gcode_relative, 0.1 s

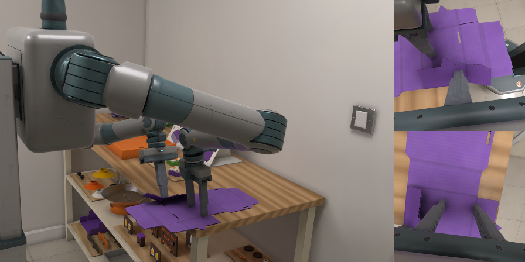R 496 -52 876, 15 0 -99, -1 -100 0, 70. L 430 65 892, -2 -42 -91, -100 4 1, 0. Base. Camera -224 -1116 1482, 53 81 -25, 84 -54 6

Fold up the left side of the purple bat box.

T1 G91 G1 X0.0 Y0.0 Z0.0 A0.0 B0.0 C0.0 S69.9
T2 G91 G1 X0.3 Y4.2 Z13.8 A-1.2 B0.1 C0.0 S0.0
